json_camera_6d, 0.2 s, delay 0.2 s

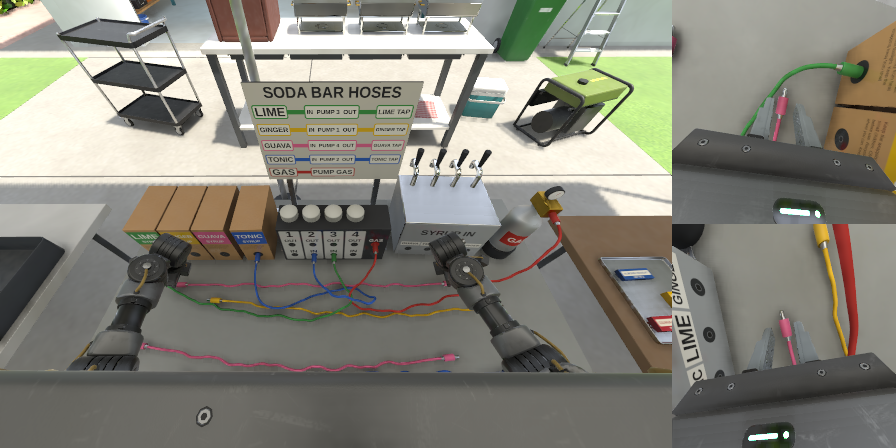R 382 176 810, 41 53 74, 1 81 -58, 28. L -529 179 805, -44 53 73, -1 -81 58, 28. Base. Head 0 54. Camera 823, 0 -58 -81
{"right": {"position": [0.382, 0.176, 0.810], "rotation": [0.912, -0.250, -0.326, 0.015, 0.813, -0.582], "gripper": 0.028}, "left": {"position": [-0.529, 0.179, 0.805], "rotation": [-0.899, -0.249, -0.361, -0.008, -0.814, 0.581], "gripper": 0.028}, "base": [0.000, 0.000, 0.000], "head": [0.003, 0.948]}

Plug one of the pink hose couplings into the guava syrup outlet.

{"right": {"position": [0.384, 0.197, 0.842], "rotation": [0.904, -0.277, -0.325, 0.038, 0.812, -0.583], "gripper": 0.028}, "left": {"position": [-0.527, 0.201, 0.838], "rotation": [-0.913, -0.231, -0.337, -0.009, -0.813, 0.582], "gripper": 0.028}, "base": [0.000, 0.000, 0.000], "head": [0.003, 0.947]}
